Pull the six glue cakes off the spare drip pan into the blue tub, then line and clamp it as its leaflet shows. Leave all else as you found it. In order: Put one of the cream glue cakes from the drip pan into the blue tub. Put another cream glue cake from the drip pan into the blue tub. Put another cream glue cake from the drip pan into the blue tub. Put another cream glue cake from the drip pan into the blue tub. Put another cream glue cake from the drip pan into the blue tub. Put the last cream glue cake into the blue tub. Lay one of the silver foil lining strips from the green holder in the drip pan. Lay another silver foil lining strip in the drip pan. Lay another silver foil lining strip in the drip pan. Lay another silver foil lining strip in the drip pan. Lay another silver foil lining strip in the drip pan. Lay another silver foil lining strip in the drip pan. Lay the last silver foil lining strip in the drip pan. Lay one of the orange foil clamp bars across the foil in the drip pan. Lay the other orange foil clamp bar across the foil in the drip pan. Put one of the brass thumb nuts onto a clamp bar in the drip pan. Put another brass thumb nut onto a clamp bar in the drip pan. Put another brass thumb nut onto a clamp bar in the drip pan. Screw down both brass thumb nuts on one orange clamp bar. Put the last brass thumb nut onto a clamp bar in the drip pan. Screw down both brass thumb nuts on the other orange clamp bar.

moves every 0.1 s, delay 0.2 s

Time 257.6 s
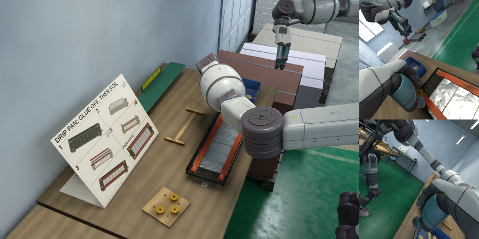C539 R615690587493596473477472407035t521531653i529585655m506586655e730647638 L553720552500600500428500430032t522468653i530415655m506416655e558655429

L481484460500499500500e498490465
L478493453500498499500e501495460
L476499451500498499500e503498460
L476499452e504498462
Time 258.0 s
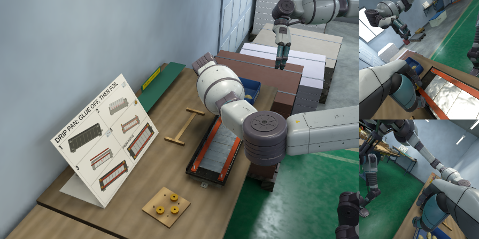C539 R615690587493596473477472407035t521531653i529585655m506586655e730647638 L547714539499600500429499430032t522468653i530415655m506416655e557651419

L476499452499499500500e505498463
L477498452499498500500e506497465
L477499452e508498466
L477499451500498499500e508496468
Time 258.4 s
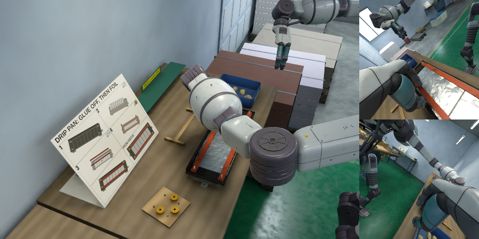C539 R615690587493596473477472407035t521531653i529585655m506586655e730647638 L536713518499600500431500428032t522468653i530415655m506416655e559651402

L476499451e508496470
L476498452499498500500e508496472
L477499452e509497474
L477499452499499500500e509496475
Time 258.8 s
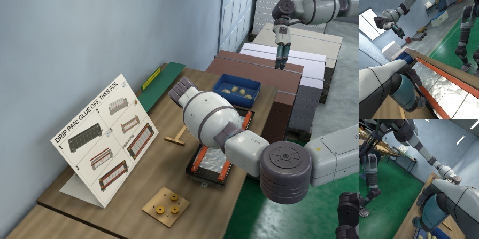C539 R615690587493596473477472407035t521531653i529585655m506586655e730647638 L526713496500600501432501426032t522468653i530415655m506416655e562649387

L477499452500499500500e509496477
L477500451499498500500e509497479
L476498452499498500500e508497482
L476500451e507497484
